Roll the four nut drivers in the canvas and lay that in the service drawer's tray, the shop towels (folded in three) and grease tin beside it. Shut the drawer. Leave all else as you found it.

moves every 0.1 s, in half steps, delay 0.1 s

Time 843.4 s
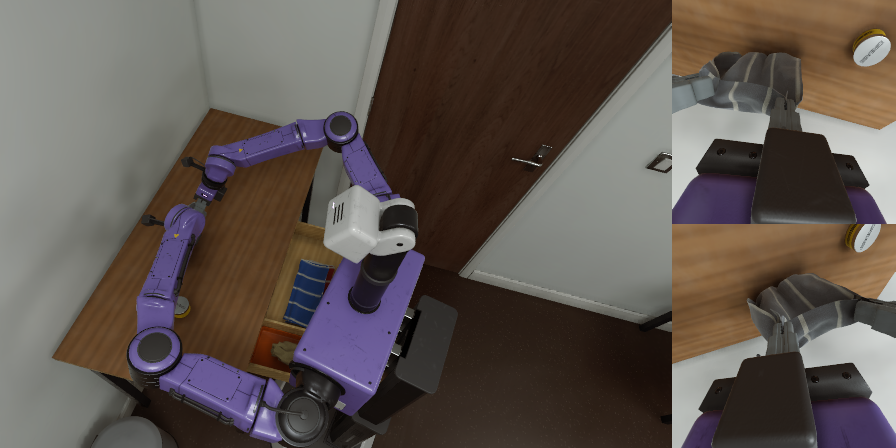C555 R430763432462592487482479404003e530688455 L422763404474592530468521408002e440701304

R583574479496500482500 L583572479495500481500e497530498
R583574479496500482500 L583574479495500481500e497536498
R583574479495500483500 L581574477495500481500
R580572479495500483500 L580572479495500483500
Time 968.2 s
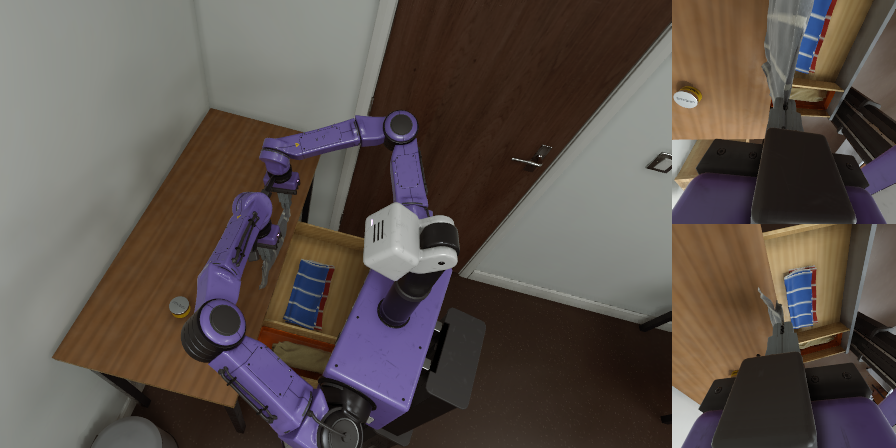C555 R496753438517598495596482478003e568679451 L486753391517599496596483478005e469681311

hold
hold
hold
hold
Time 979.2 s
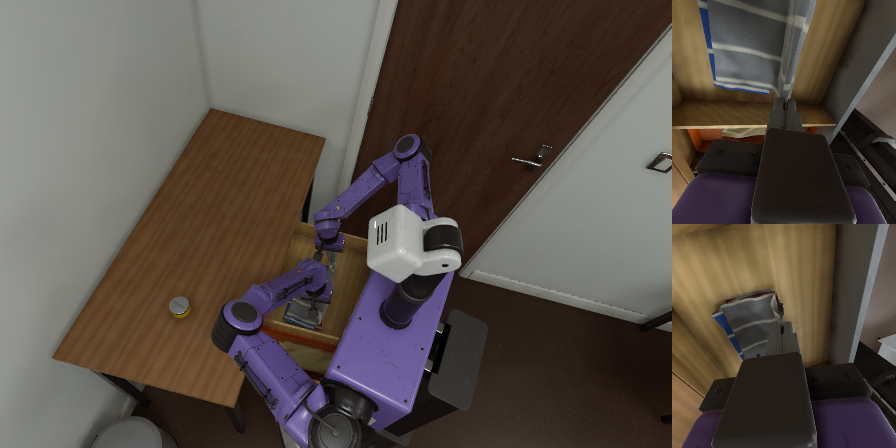C555 R539812426523597495595477478003e584703457 L528812380522597495595478478005e474714325

R478518506502500507500 L476518504501500508500
R475518506502500507500 L476518504501500508500
R477520507502500507500 L476518504502500507500
R477520507502500507500 L476520504502500507500e500514497
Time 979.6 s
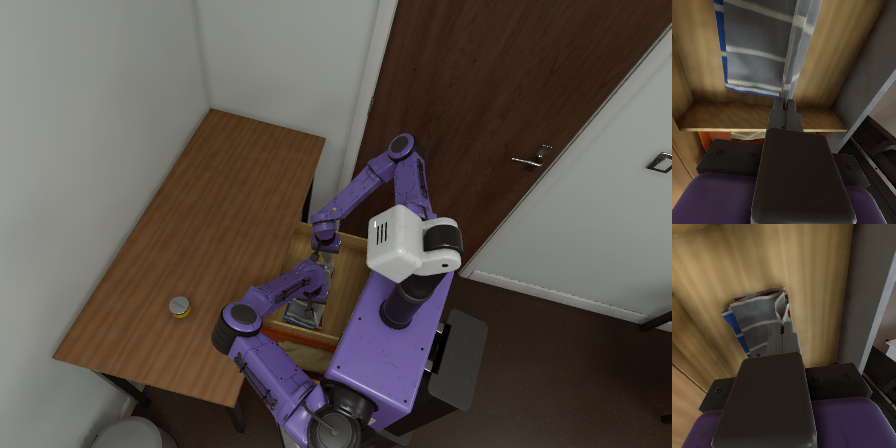C555 R535815427518598496596481478003e580704457 L524815381517598496596482478005e474716325

R475522506501500508500 L476522504502500507500e498522493
R475522506503500510500 L476522504502500507500e498524493
R475522506 L476522504501500508500e499522494
R478522506502500507500 L476522504
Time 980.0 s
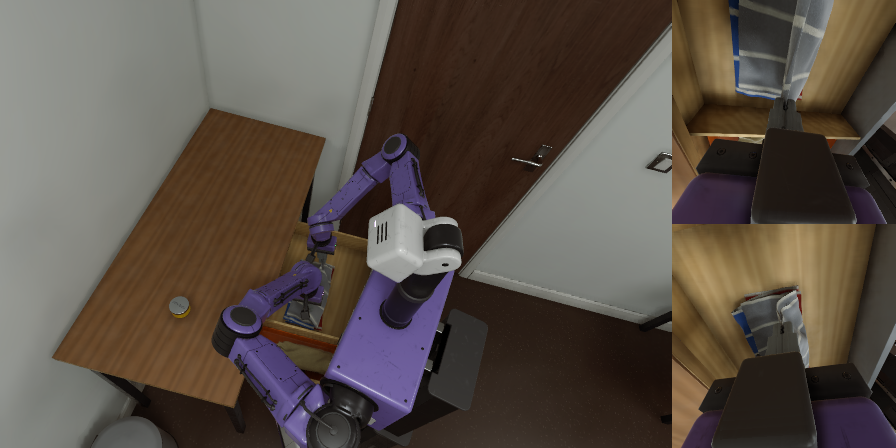C555 R531819428514599497596486478003e575705457 L520819382513599497597487478005e474719324

R478522506502500507500 L476522504501500506500
R481522505502500507500 L478522503501500506500
R482520504502500507500 L480520502502500507500
R483520505502500507500 L485520503502500507500e506514502
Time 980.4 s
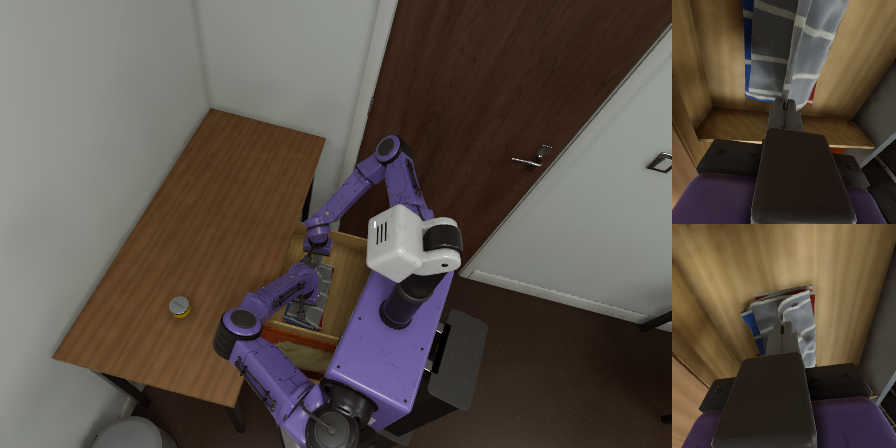C555 R527823429510599498597490478003e571707457 L516823383509600498597490478005e475722324

R485520503502500507500 L485520503502500507500e504522498
R483520505502500507500 L485520503501500506500e502526494
R485518503501500506500 L485518503501500506500e502524494
R486518505501500506500 L486518502501500506500e504516498
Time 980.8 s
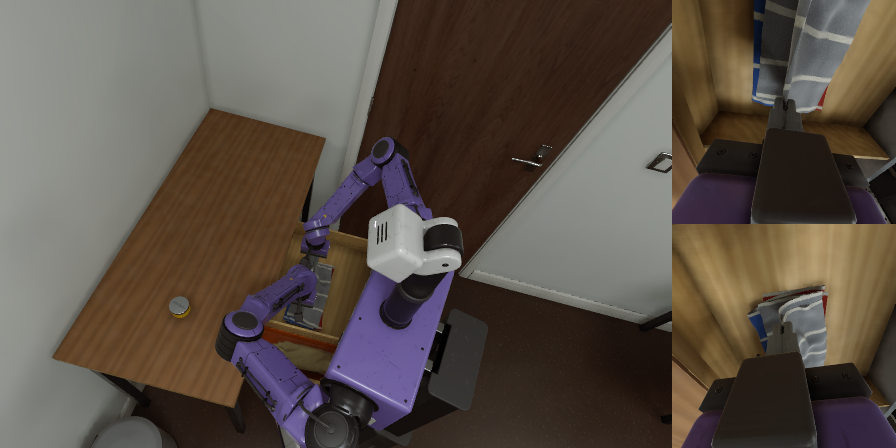C555 R524827430506600499597494478003e568708457 L513827383505600499597495478005e475725323

R486518505501500506500 L488518503502500507500e504512498
R489516504502500507500 L489516501
R492514504 L492514501502500504500
R493510502502502504500 L493510499500500503500
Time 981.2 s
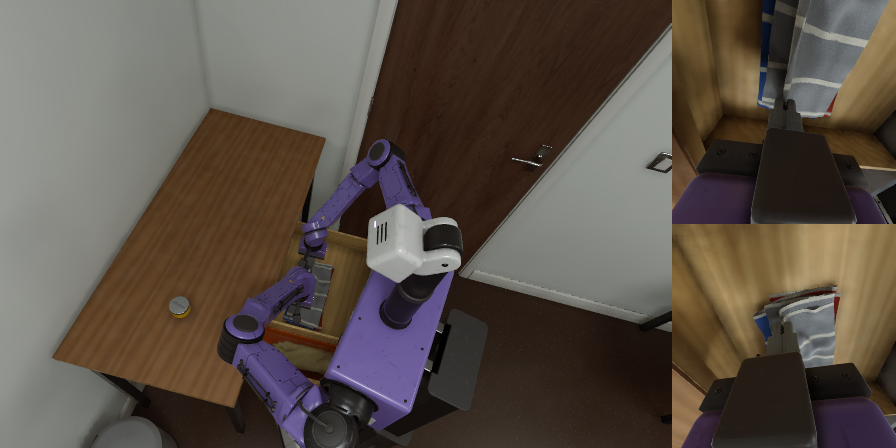C555 R521831431503600499597497478003e566710457 L510830384502600500597498478005e476728323

R496508502 L496510499500500503500
R497506500
L498504499e499512494
hold
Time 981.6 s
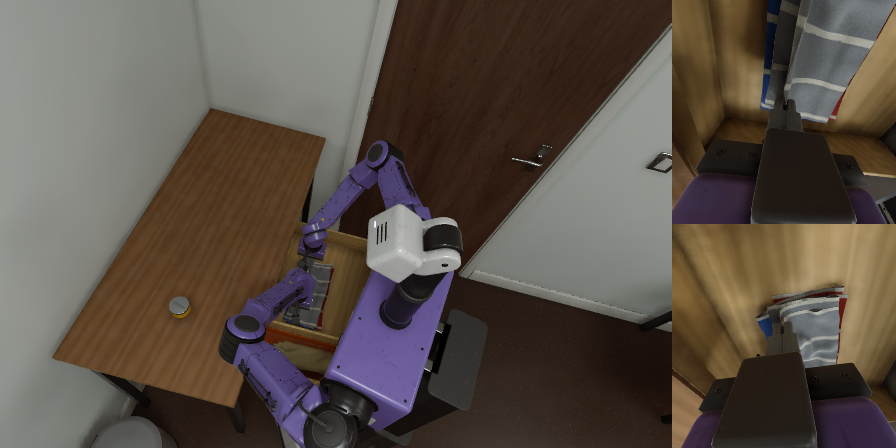C555 R520832431501600500597499477003e565711456 L509832384500600500597500478005e477729323

R499500502
hold
hold
hold
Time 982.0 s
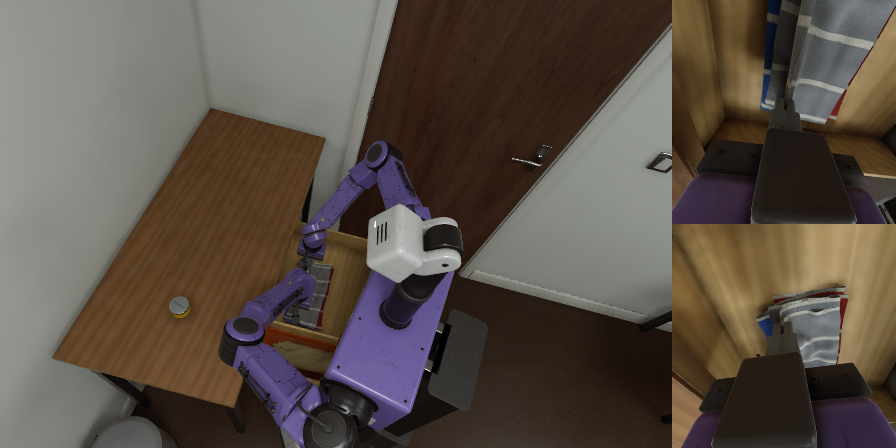C555 R520833431501600500597499477003e565711456 L509832384500600500597500478002e476730323

hold
R499500502502500501500 L497500500
R496498502
R494498501 L494500501499500502500
R492498501500500503500 L494498501
R492498501 L492498501499500502504
